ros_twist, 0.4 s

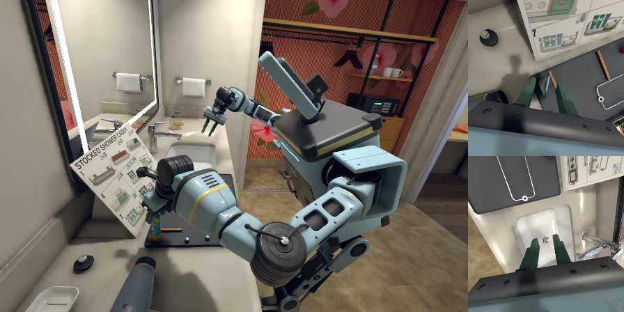R 459 -361 210, 41 0 -91, 91 -5 41, 28. L 630 147 107, 33 -26 -91, -62 -79 0, 41. Base. Camera 509 704 567, -17 -90 -41, -99 15 8

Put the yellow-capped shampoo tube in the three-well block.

right_twist: {linear: {x: 0.000, y: 0.000, z: 0.000}, angular: {x: 0.00, y: 0.00, z: 0.00}}
right_gripper: {position: 0.028}
left_twist: {linear: {x: -0.001, y: -0.002, z: -0.001}, angular: {x: 0.00, y: 0.00, z: 0.00}}
left_gripper: {position: 0.001}
cmd_vel: {linear: {x: 0.000, y: 0.000}, angular: {z: 0.000}}
